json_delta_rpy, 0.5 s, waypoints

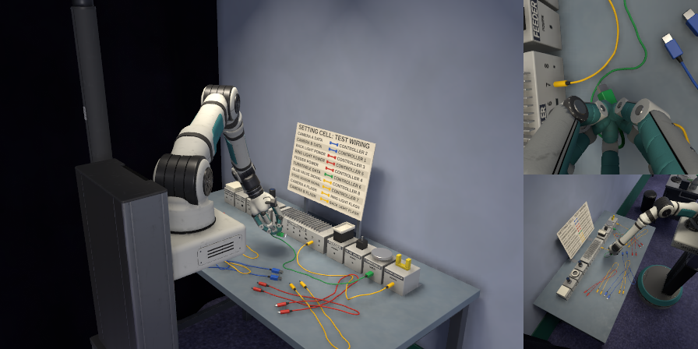R 599 299 935, 30 -38 -87, -40 78 -48, 7, tips 0 -11 146, 7 -2 144, 8 9 147, -7 9 146, -8 -3 145. Base. Camera -461 -951 1748, 58 74 -34, 78 -62 0

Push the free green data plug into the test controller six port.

{"arm": {"position": {"x": 33.4, "y": 1.4, "z": -5.1}, "rotation": {"roll": -11.6, "pitch": 16.0, "yaw": 26.4}, "grip": 0.00, "thumb": {"thumb_x": 0.0, "thumb_y": 9.3, "thumb_z": -5.3}, "index": {"index_x": -9.4, "index_y": 3.3, "index_z": -6.1}, "middle": {"middle_x": -9.1, "middle_y": -11.7, "middle_z": -8.7}, "ring": {"ring_x": 8.6, "ring_y": -10.0, "ring_z": -7.6}, "little": {"little_x": 10.2, "little_y": 3.1, "little_z": -6.5}}, "base": {"forward": 0.0, "left": 0.1, "turn_left": 0.0}}
